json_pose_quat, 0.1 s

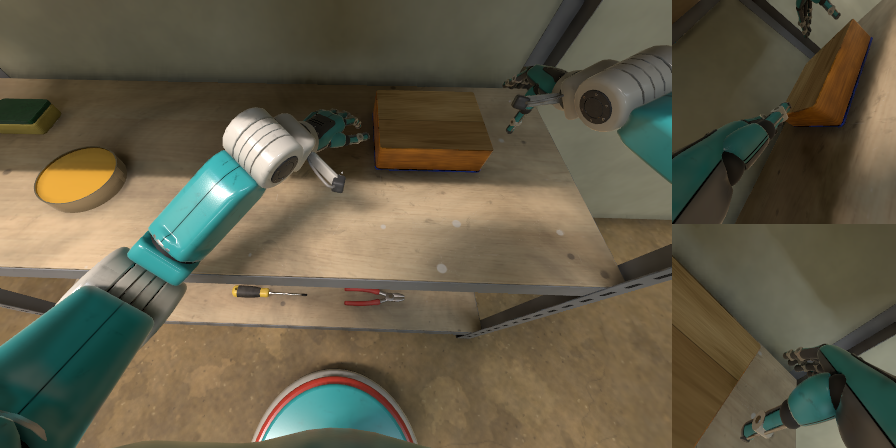R 556 -255 92, 33 10 -94, 94 -6 32, 63, tips 10 -8 81, 14 69 82, 3 70 83, -8 70 80, -19 69 68. L 484 9 63, 33 -19 -93, -80 46 -38, 11, tips 45 -58 57, 20 -77 77, 4 -82 82, -13 -77 78, -28 -65 67. Head 2 60. Camera 181 1 363, 50 2 -87, 4 -100 0
{"right": {"position": [0.556, -0.255, 0.092], "rotation": [0.077, 0.711, 0.681, 0.157], "gripper": 0.063, "thumb": [0.010, -0.008, 0.081], "index": [0.014, 0.069, 0.082], "middle": [0.003, 0.070, 0.083], "ring": [-0.008, 0.070, 0.080], "little": [-0.019, 0.069, 0.068]}, "left": {"position": [0.484, 0.009, 0.063], "rotation": [0.098, -0.490, 0.850, -0.166], "gripper": 0.011, "thumb": [0.045, -0.058, 0.057], "index": [0.020, -0.077, 0.077], "middle": [0.004, -0.082, 0.082], "ring": [-0.013, -0.077, 0.078], "little": [-0.028, -0.065, 0.067]}, "head": [0.035, 1.046]}

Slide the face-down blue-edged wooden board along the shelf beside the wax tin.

{"right": {"position": [0.557, -0.254, 0.085]}, "left": {"thumb": [0.045, -0.057, 0.057], "index": [0.020, -0.076, 0.077], "little": [-0.029, -0.065, 0.067]}}
